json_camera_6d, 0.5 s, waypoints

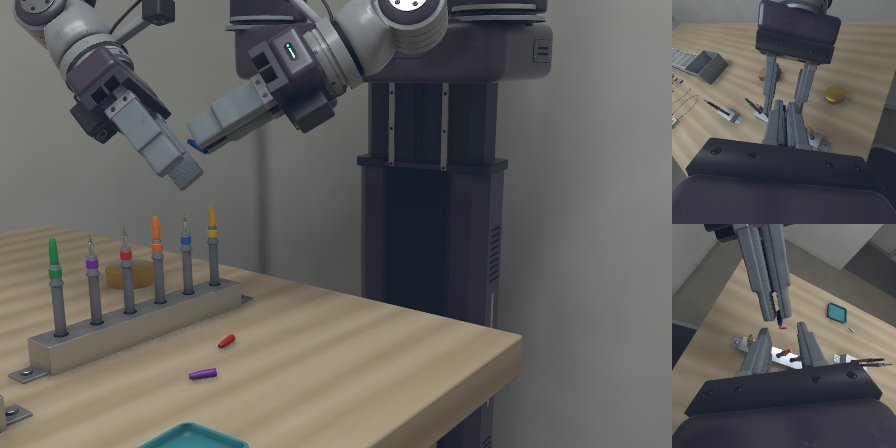R -152 -55 684, 62 72 -30, -21 -21 -95, 37. L -122 -86 685, -86 50 7, 20 22 95, 6. Camera 251, -1 -98 -22
{"right": {"position": [-0.152, -0.055, 0.684], "rotation": [0.754, -0.657, -0.014, -0.205, -0.215, -0.955], "gripper": 0.037}, "left": {"position": [-0.122, -0.086, 0.685], "rotation": [-0.464, -0.836, 0.291, 0.202, 0.220, 0.954], "gripper": 0.006}}

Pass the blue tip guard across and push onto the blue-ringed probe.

{"right": {"position": [-0.150, -0.071, 0.687], "rotation": [0.754, -0.657, -0.014, -0.205, -0.215, -0.955], "gripper": 0.020}, "left": {"position": [-0.122, -0.086, 0.684], "rotation": [-0.464, -0.836, 0.291, 0.202, 0.220, 0.954], "gripper": 0.006}}
